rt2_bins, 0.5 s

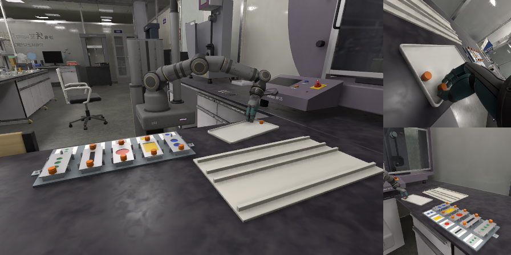R 415 377 819, 3 -6 -100, 50 -86 7, 17, tips 12 24 104, 18 54 106, 3 53 105. Base. Camera 1146 -219 1112, -87 34 -35, 37 93 -1

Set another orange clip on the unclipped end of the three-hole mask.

0 128 128 128 128 128 128 255 129 135 126 128 123 127 128 125 127 128 128 128
